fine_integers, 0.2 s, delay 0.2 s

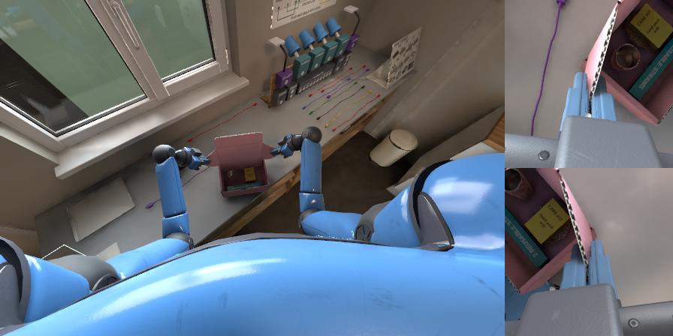R 540 -192 186, 31 50 -81, 84 -53 0, 6. L 541 135 186, 30 -50 -81, -85 -52 0, 6. Base. Camera 94 -11 875, 48 -8 -88, -16 -99 0
54001,-19155,18589,-23932,-13165,-7782,622,54050,13535,18569,23839,-13332,7687,619,0,0,0

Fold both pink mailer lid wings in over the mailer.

52751,-17884,18539,-26164,-9814,-8480,10,52762,12331,18473,26092,-9977,8399,0,-6,13,2
